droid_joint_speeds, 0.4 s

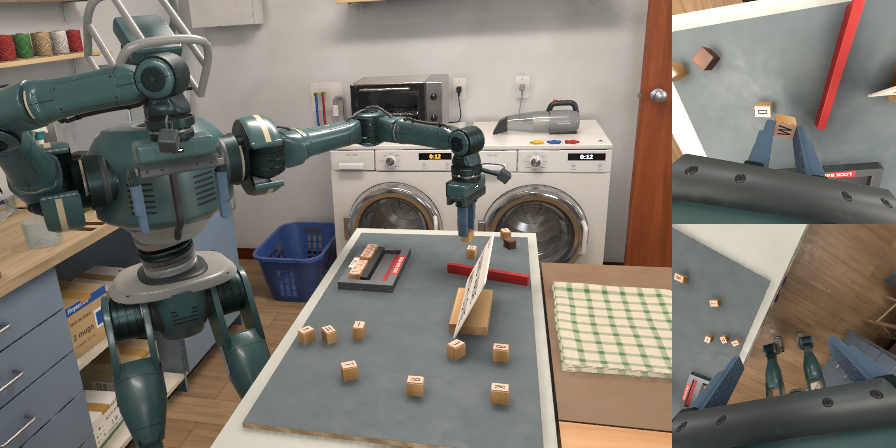R joints 126 13 -103 71 -55 98 -124, 478 -44 1175, 0 0 -100, 0 -100 0, 110. L joints 81 105 -83 91 92 -89 15, 275 626 953, -1 1 -100, 49 -87 -1, 25. Torso joints 379. Base. Camera 1383 -195 1456, -86 38 -33, 42 90 -7

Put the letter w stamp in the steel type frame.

[0.01, -0.01, 0.00, -0.01, 0.00, 0.01, 0.00, 0.00, -0.04, 0.46, -0.02, 0.74, 0.06, 0.10, 2.10, 0.83, -0.004, 0.000, 0.000, 0.000]
